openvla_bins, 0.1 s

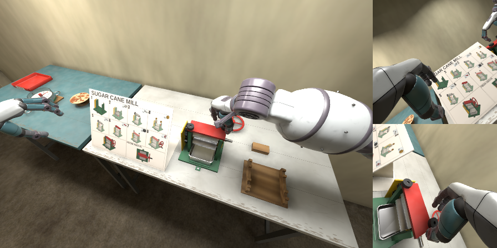R 149 -4 607, 20 58 79, -35 -71 61, 62, tips 21 17 153, 33 99 154, 9 99 154. L -501 -5 536, 29 24 93, -45 89 -9, 71, tips 21 -12 153, 34 -104 155, 9 -104 154. Base. Head 0 48. Camera 657, 0 -67 -74

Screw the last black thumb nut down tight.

121 127 129 128 122 124 133 128 128 128 128 128 128 128 128 128 128 128 128 128 128 128 153 128 128 128 128 128 128 128 128 128 128 128 128 128 128
